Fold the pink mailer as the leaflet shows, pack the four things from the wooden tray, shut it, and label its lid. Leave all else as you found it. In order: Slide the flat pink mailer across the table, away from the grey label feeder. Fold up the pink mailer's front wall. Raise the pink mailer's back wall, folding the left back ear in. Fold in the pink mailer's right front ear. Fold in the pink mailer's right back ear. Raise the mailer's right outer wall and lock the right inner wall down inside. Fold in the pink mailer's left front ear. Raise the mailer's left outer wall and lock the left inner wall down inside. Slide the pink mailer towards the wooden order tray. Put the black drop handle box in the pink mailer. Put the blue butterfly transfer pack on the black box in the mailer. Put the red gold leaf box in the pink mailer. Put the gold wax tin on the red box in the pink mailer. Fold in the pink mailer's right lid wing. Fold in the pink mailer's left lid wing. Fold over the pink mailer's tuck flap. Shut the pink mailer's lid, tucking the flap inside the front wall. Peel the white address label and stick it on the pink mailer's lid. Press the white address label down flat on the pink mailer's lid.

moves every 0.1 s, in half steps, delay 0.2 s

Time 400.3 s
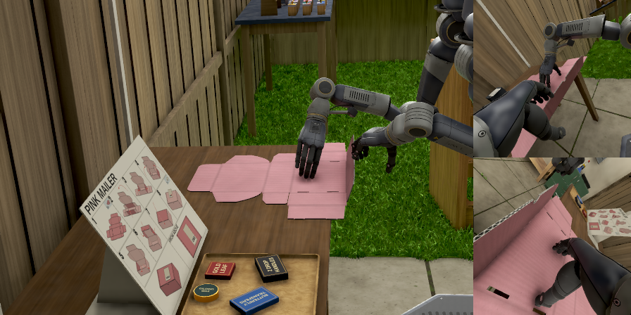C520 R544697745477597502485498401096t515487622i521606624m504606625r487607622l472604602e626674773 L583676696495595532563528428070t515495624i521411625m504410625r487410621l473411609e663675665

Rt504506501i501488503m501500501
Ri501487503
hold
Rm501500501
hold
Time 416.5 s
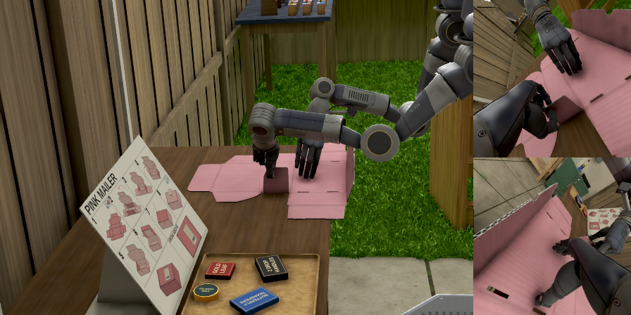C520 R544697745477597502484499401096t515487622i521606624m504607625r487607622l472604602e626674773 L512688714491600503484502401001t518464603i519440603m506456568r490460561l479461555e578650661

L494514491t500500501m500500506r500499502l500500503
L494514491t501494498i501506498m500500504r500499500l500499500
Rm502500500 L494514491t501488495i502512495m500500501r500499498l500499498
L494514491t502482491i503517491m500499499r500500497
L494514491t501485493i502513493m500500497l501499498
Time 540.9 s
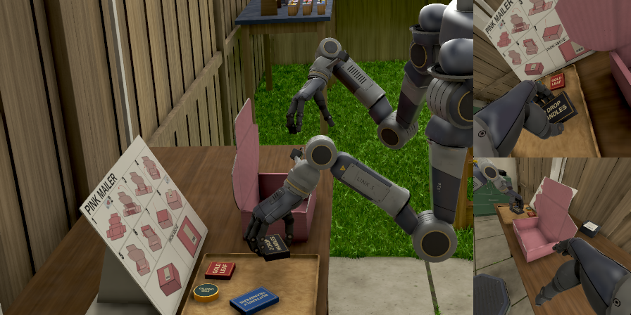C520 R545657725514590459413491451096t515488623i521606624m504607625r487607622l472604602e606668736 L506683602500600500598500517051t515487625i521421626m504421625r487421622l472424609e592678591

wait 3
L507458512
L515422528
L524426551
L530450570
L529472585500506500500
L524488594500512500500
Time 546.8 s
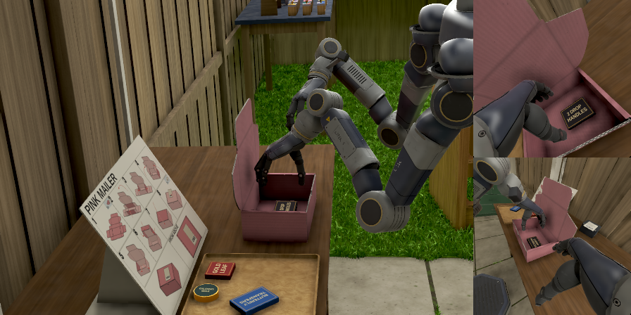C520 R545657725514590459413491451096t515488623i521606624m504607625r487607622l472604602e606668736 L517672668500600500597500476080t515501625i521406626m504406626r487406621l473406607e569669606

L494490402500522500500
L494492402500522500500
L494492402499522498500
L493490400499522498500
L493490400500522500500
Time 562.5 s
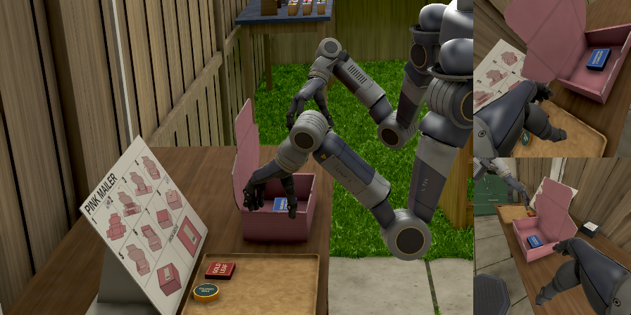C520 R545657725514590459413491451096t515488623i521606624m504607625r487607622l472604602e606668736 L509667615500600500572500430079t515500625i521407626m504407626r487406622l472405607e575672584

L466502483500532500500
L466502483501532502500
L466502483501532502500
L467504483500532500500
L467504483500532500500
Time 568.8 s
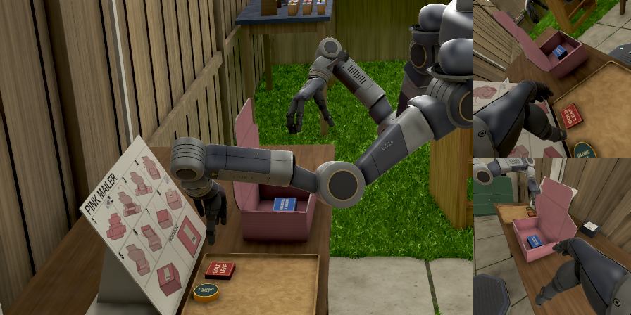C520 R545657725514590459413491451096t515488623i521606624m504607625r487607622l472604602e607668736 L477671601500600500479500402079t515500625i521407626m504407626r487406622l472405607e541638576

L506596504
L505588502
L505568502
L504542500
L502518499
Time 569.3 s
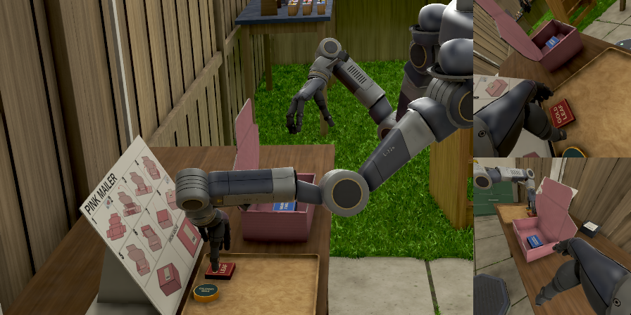C520 R545657725514590459413491451096t515488623i521606624m504607625r487607622l472604602e607668736 L477689602500600500479500402079t515500625i521407626m504407626r487406622l472405607e543644578

L502504499
hold
Lt500497500i500504500m500504500r500503500l500504501
Lm500505500r500504500l500504502
Lt500497500i500505500r500504500
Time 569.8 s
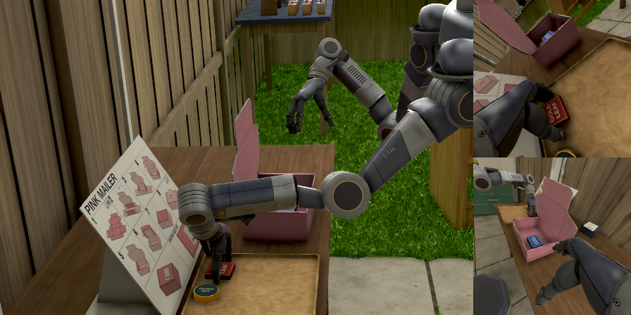C520 R545657725514590459413491451096t515488623i521606624m504607625r487607622l472604602e607668736 L478695602500600500479500402079t515500625i521407626m504407626r487406622l473405607e544645578

Lt500497500m500503500r500503500l500502501
Lt500497500
Lt500499500
Lt500495500i500504500m500502500
Lt500500499i500501500m500501500
Lt500495500i500503500m500502500r500507500l500505500
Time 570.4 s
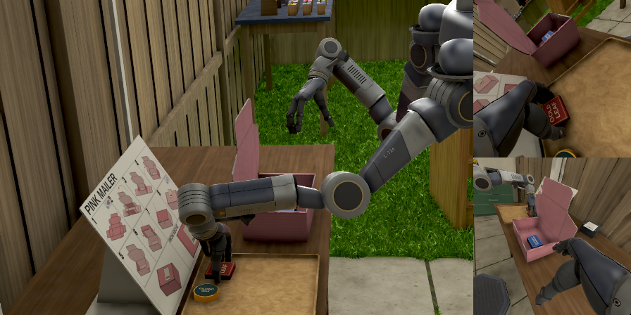C520 R545657725514590459413491451096t515488623i521606624m504607625r487607622l472604602e607668736 L478695602500600500479500402067t515495625i521413625m504413626r488411622l473410609e544645578

Lt500495500i500506500m500507500l500506500
Lt500488500i500512500m500512500r500512500l500511500
Lt500489500i500512500m500512500r500512500l499511500
Lt500499500i500499500m500499500r500505500l500504500
Lt500493499i500500499m500498499r500501499
Lt500487499i500501499m500498499
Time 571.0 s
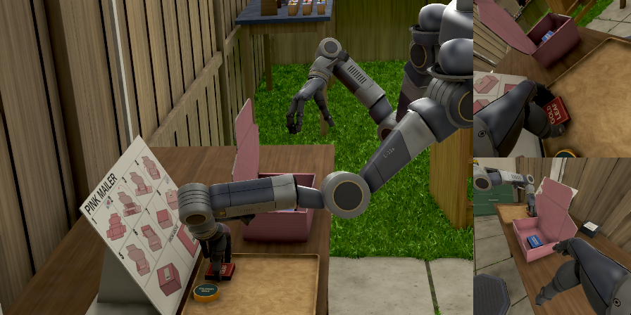C520 R545657725514590459413491451096t515488623i521606624m504607625r487607622l472604602e607668736 L478695602500600500479500402054t515490625i521421626m504421626r487422622l473422609e544645578

Lt499487499i500504499m500502499
Lt499487499i500507500m500505500r501501500l500501500
Li500508500l500502500
hold
Lm500504499
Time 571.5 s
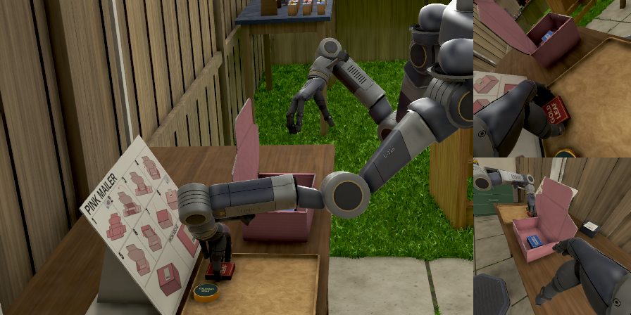C520 R545657725514590459413491451096t515488623i521606624m504607625r487607622l472604602e607668736 L478695602500600500479500402053t516488624i521420625m504419625r487420622l473422609e544645578

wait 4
L502496499
L502484499
L502468499
L503446503
L504432505e494486490
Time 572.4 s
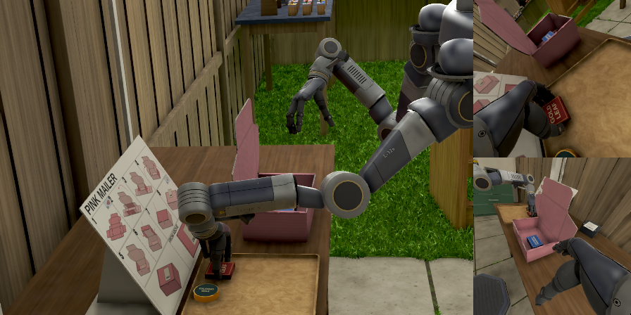C520 R545657725514590459413491451096t515488623i521606624m504607625r487607622l472604602e607668736 L478694602500600500479500402053t515488624i521420626m504420626r488420622l473424609e544644578

L505452502
hold
hold
hold
hold
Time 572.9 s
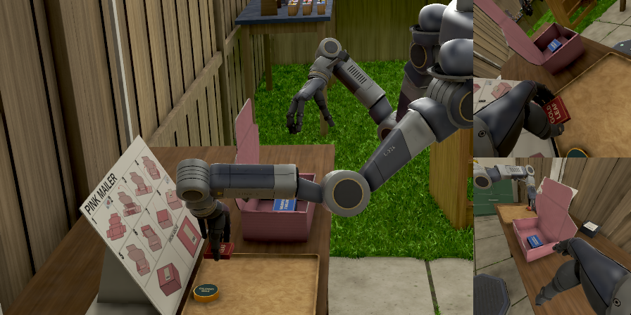C520 R545657725514590459413491451096t515488623i521606624m504607625r487607622l472604602e606668736 L478683603500600500479500402053t515488624i521420626m504420626r488420622l473424609e543643576

L503498501
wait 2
L503496501500498500500
L510482505500486500500
L520468507500474500500
L526460507500468500500
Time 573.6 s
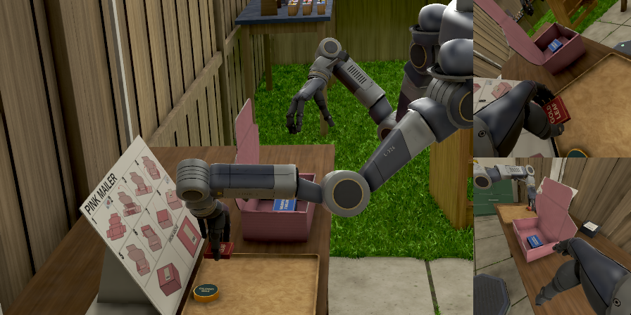C520 R545657725514590459413491451096t515488623i521606624m504607625r487607622l472604602e606668736 L478682603500600500481500402053t515488624i521420626m504420626r488420622l473424609e543643576

L529460508500466500500
L530466510502466499500
L532474511502466499500
L535478512500466500500
L538482515500466500500
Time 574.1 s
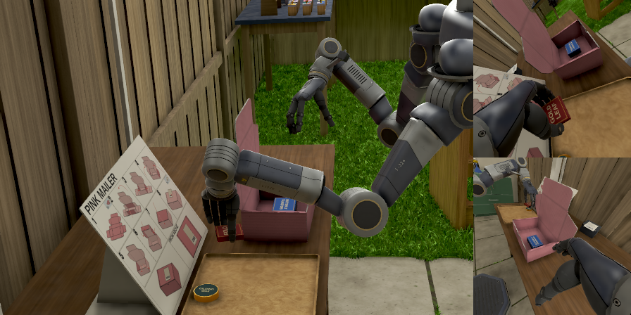C520 R545657725514590459413491451096t515488623i521606624m504607625r487607622l472604602e606668736 L485672606500600500512500401053t515488624i521420626m504420626r488420622l473424609e552653575

L541488516500466500500
L543492517500468500500
L545494517500468500500
L543494517502466499500
L543494517502466499500
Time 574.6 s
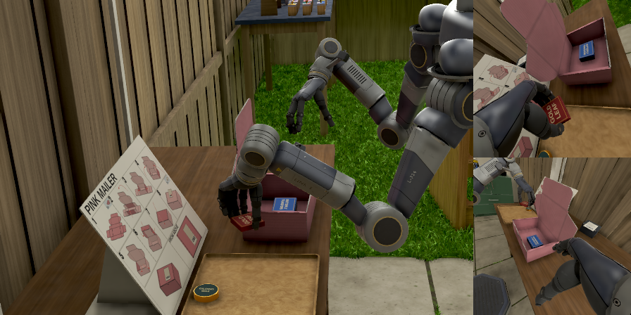C520 R545657725514590459413491451096t515488623i521606624m504607625r487607622l472604602e606668736 L496669610499600500543500410053t515488624i521420626m504420626r488420622l473424609e562664578

L543494517500468500500
L545494517500468500500
L543494517499468498500
L539496528499468498500
L531498541500466500500
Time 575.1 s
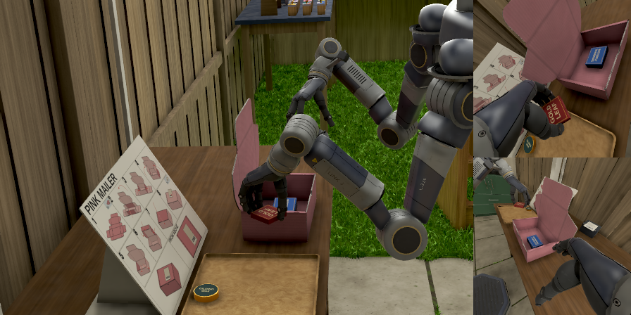C520 R545657725514590459413491451096t515488623i521606624m504607625r487607622l472604602e606668736 L507668615499600500570501428053t515488624i521420626m504420626r488420622l473424609e574672583

L522502560500466500500
L513506577500468500500
L505508588500468500500
L502510594500466500500
L504514591500466500500
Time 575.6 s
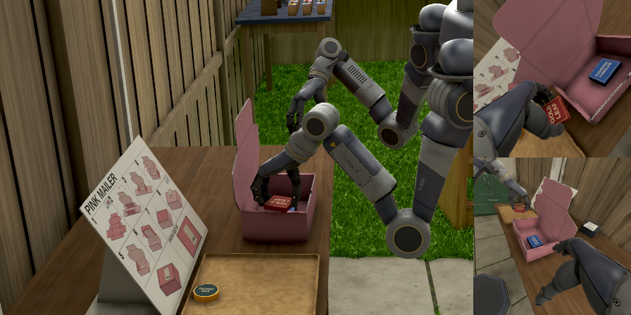C520 R545657725514590459413491451096t515488623i521606624m504607625r487607622l472604602e606668736 L513668630500600500589500454053t515488624i521420626m504420625r488420622l473424609e579675589

L505522584502468499500
L504540565503478501500
L502560544501488502500
L504582526e538514492
L503588514
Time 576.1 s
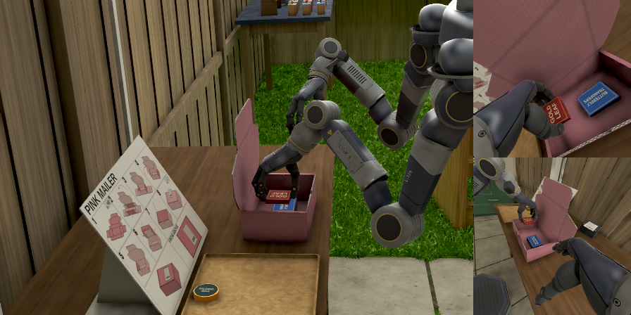C520 R545657725514590459413491451096t515488623i521606624m504607625r487607622l472604602e606668736 L514676653500600500598500478053t515488624i521420626m504420625r488420622l473424609e575673597

L504566505502500499500
L503538501
L501524497
L501520497
L501512497
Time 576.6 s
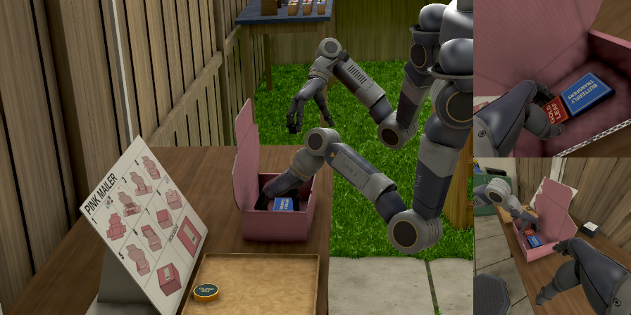C520 R545657725514590459413491451096t515488623i521606624m504607625r487607622l472604602e606668736 L514693656500600500598500479053t515488624i521420626m504420625r488420622l473424609e584677595

hold
hold
hold
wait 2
L500496496
hold
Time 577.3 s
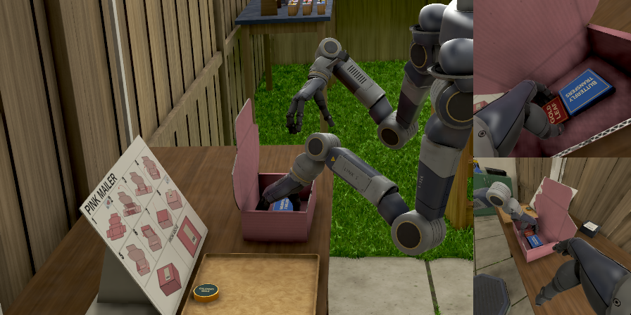C520 R545657725514590459413491451096t515488623i521606624m504607625r487607622l472604602e606668736 L514696656500600500598500479053t515488624i521420626m504420625r488420622l473424609e586677595

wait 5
Lt499490499i499505499m501503499r500501500
Lt500496500i500502500m500501500
Lt500501500i500499500m500499500r500499500l500499500
Lt500502500i500498500m500498500r500498500l500498500
Lt500503500i500497500m500497500r500496500l500496500
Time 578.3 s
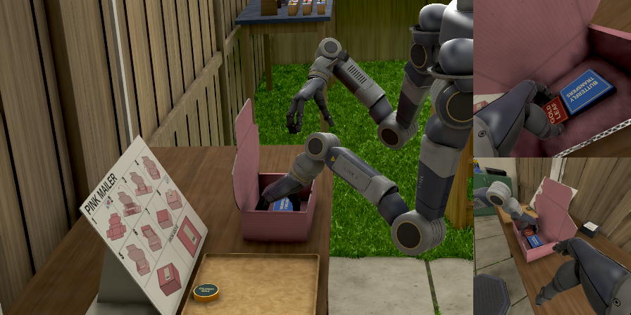C520 R545657725514590459413491451096t515488623i521606624m504607625r487607622l472604602e606668736 L514695655500600500598500479054t515488624i521420625m504420625r488420622l473424609e586677595

Lt500504500i500496500m500496500r500495500l500495500
Lt500506500i500493500m500493500r500493500l500487499
Lt500504500
hold
Ll500499500
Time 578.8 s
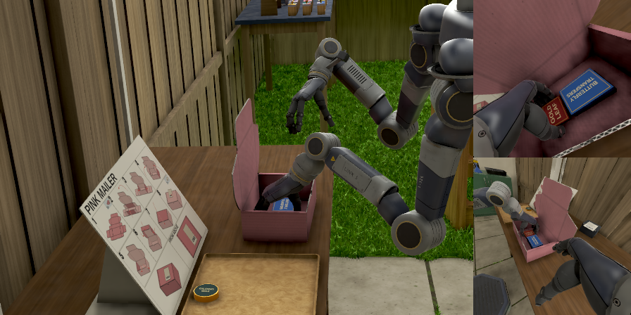C520 R545657725514590459413491451096t515488623i521606624m504607625r487607622l472604602e606668736 L514695655500600500598500479064t515494625i521415626m504414626r488414622l473416609e586677595

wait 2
L501496497
L501476497
L501450497t500503500i500497500m500497500r500496500l499497499
L502426493
L500410485500498500500t500502500
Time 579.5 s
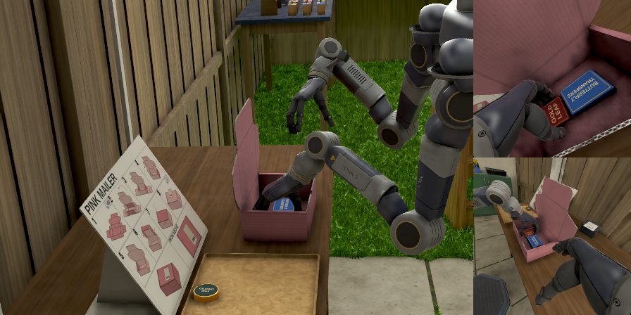C520 R545657725514590459413491451096t515488623i521606624m504607625r487607622l472604602e606668736 L514693655500600500598500479070t515496624i521411626m504411625r488411622l473409609e585677595

L499416470500494500500
L498432451500488500500
L500454429500478500500
L500474412500470500500
L501484403500466500500
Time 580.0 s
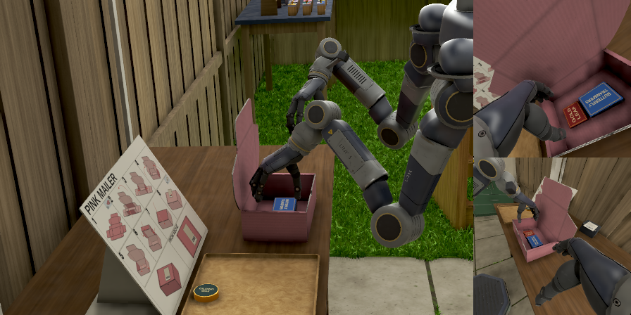C520 R545657725514590459413491451096t515488623i521606624m504607625r487607622l472604602e606668736 L514673649500600500599500484075t515498625i521408626m504408625r488407622l472406608e575673597

L500486401500466500500
L496488407499466498500e505500481
L489490416499466498500e497498482
L479494429498466501500
L469498443498466501500
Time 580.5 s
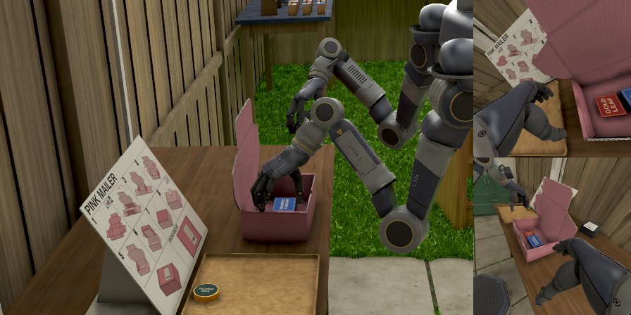C520 R545657725514590459413491451096t515488623i521606624m504607625r487607622l472604602e606668736 L513668624500600501599500515075t515498625i521408626m504408625r488407622l472406608e578674593

L461502455500466500500
L458502459500466500500
L457502461500466500500
L457502461498466501500
L457502461498466501500
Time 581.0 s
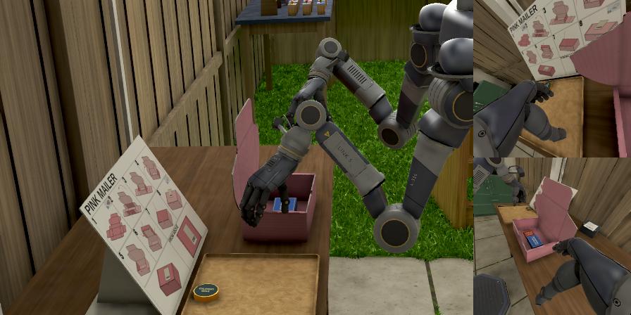C520 R545657725514590459413491451096t515488623i521606624m504607625r487607622l472604602e607668736 L504667609500600500589500546075t515498625i521408626m504408625r488407622l472406608e573672591

L458502463501468502500
L457504461501466502500
L457504461500466500500
L457502461500466500500
L458502463498466501500
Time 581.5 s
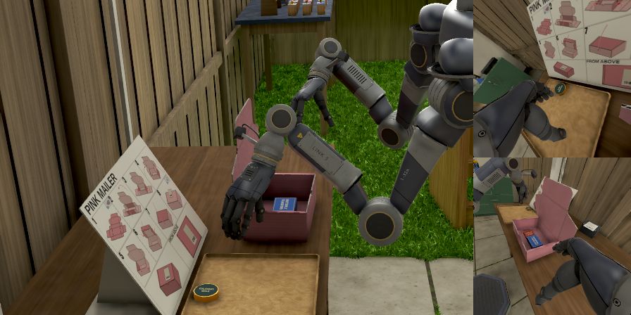C520 R545657725514590459413491451096t515488623i521606624m504607625r487607622l472604602e607668736 L491668598500600500569500572075t515498625i521408626m504408625r488407622l472406608e564667592

L459502462499466503500
L459502460501468502500
L457502461500468500500
L457502461500466500500
L465502466501470502500
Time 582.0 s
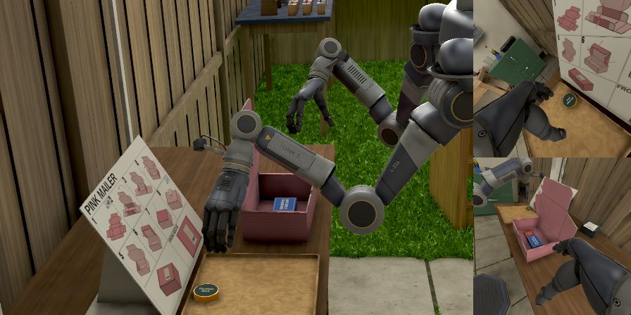C520 R545657725514590459413491451096t515488623i521606624m504607625r487607622l472604602e607668736 L479669588500600500543500590075t515498625i521408626m504408625r488407622l472406608e554660593

L473502476499478503500
L486500486498488501500
hold
hold
hold
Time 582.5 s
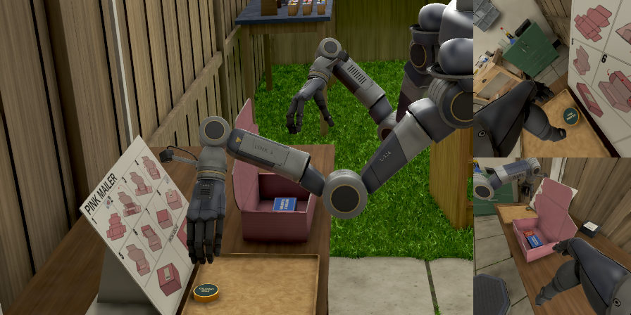C520 R545657725514590459413491451096t515488623i521606624m504607625r487607622l472604602e607668736 L470670580500600500521500598075t515498625i521408626m504408625r488407622l472406608e546651594

hold
hold
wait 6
L499538498
L499578498
L500596500
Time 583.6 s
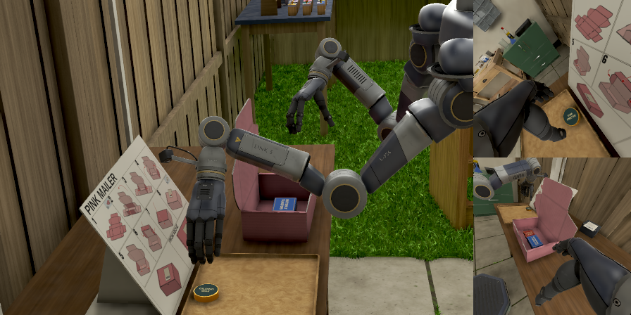C520 R545657725514590459413491451096t515488623i521606624m504607625r487607622l472604602e607668736 L470670580500600500521500598075t515498625i521408626m504408625r488407622l472406608e546651594

L500590500
L502568499
L501542497
L501520497
hold
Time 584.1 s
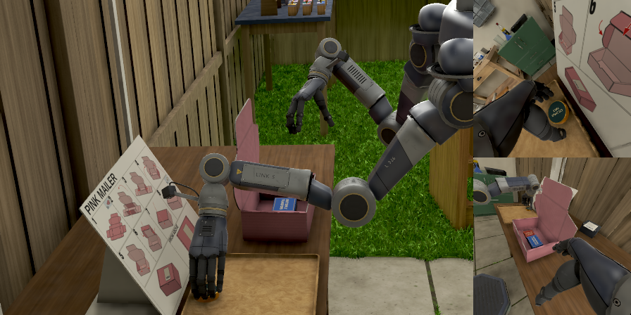C520 R545657725514590459413491451096t515488623i521606624m504607625r487607622l472604602e607668736 L469692581500600500521500598075t515498625i521408626m504408625r488407622l472406608e551657594

hold
Lt500496500i500503500m500504500r500503500l500504501
Li500504500m500505500r500504500
Lt500496500i500504500m500505500r500504500l500504501
Li500501500m500501500r500504500
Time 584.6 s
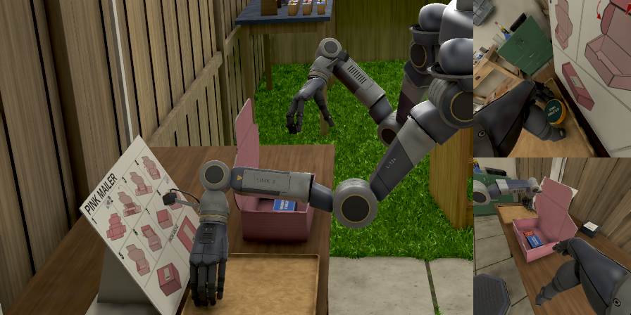C520 R545657725514590459413491451096t515488623i521606624m504607625r487607622l472604602e607668736 L469695580500600500521500598072t515497625i521410626m504410625r488409622l472409608e552657594

Lt500493500i500503500m500501500
Lt500499500i500501500
Lt500495500i500503500m500503500r500506500l500505500
Lt500495500i500506500m500507500r500507500l500509500
Lt500489500i500511500m500512500r500512500l500512500
Lt500489500i500512500m500512500r500512500l500511500
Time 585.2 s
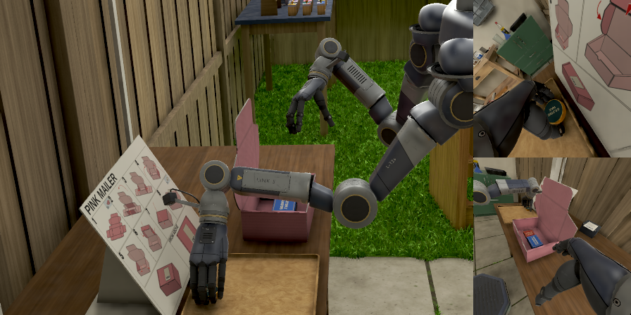C520 R545657725514590459413491451096t515488623i521606624m504607625r487607622l472604602e607668736 L469695580500600500521500598062t515491625i521414626m504414626r488414622l472413609e552657594

Lt500490500i500511500m500511500r500505500l500506500
Lt500497499i500500499m500500499l500499500
Lt500492498i500500499l500498500
Lt500488498i499502499m500500498l500498500
Lm500503499
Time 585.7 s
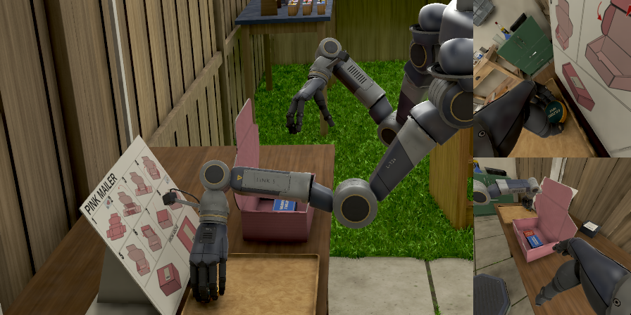C520 R545657725514590459413491451096t515488623i521606624m504607625r487607622l472604602e607668736 L469695580500600500521500598048t515486625i521423626m504423626r488426622l472426609e552657594

Lt501490499i500508499m500507499r500502500l500502500
hold
Lt501490499
Lm500505499
hold
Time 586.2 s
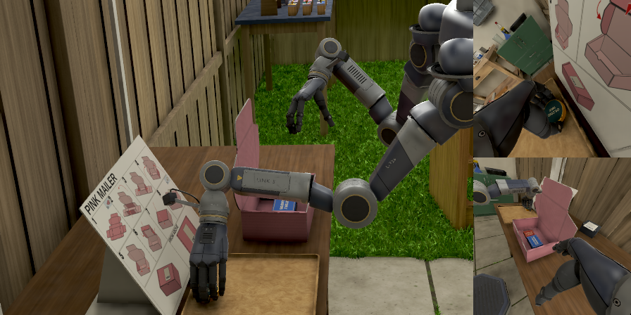C520 R545657725514590459413491451096t515488623i521606624m504607625r487607622l472604602e607668736 L469695580500600500521500598047t515484624i521422625m504422625r488427622l473425609e552657594

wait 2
L502496499
L502484499
L502468499e491492493
L503446503
L504432505
L503452503
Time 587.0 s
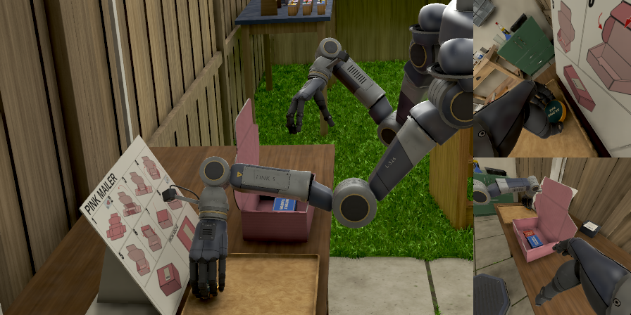C520 R545657725514590459413491451096t515488623i521606624m504607625r487607622l472604602e607668736 L469692580500600500521500598047t516484624i521422625m504422625r488428622l473426609e551657594

L503484501t500488498
hold
hold
hold
hold
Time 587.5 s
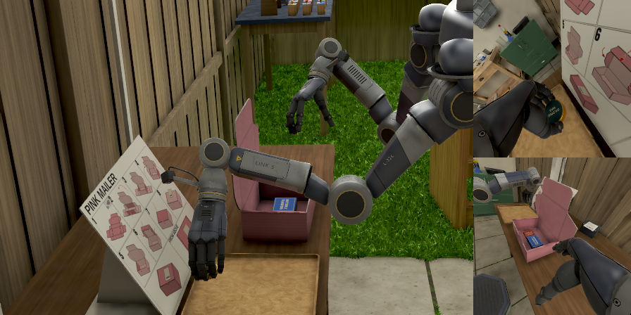C520 R545657725514590459413491451096t515488623i521606624m504607625r487607622l472604602e606668736 L469683581500600500521500598047t515484624i521422625m504422625r488428622l473426609e549655594

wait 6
R493500503488508496500e506498504 L517478511500514500500
R481502507478516494500e512496508 L530458522500528500500
R480502510474518493500e514496509 L536454527500532500500
R480500510473518491500e514498509 L536460527500532500500
R480500508473520491500e514498509 L539466528500534500500
R480500508473520491500e513500506 L542474531502534499500
